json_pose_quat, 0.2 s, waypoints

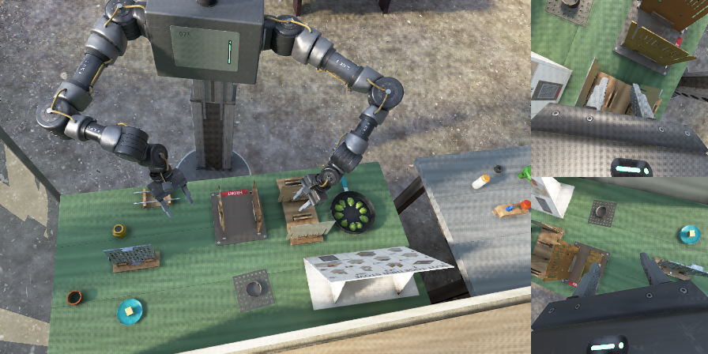R 573 -55 318, 43 38 -82, 66 -75 0, 70. L 486 375 214, 17 -39 -91, -92 -40 0, 40. Base. Camera 1062 110 1460, -48 9 -87, -1 99 11
{"right": {"position": [0.573, -0.055, 0.318], "rotation": [0.107, -0.892, -0.337, -0.283], "gripper": 0.070}, "left": {"position": [0.486, 0.375, 0.214], "rotation": [0.120, 0.817, -0.535, 0.180], "gripper": 0.040}, "base": [0.000, 0.000, 0.000]}

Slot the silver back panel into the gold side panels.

{"left": {"position": [0.489, 0.393, 0.208], "rotation": [0.134, 0.773, -0.597, 0.170]}}
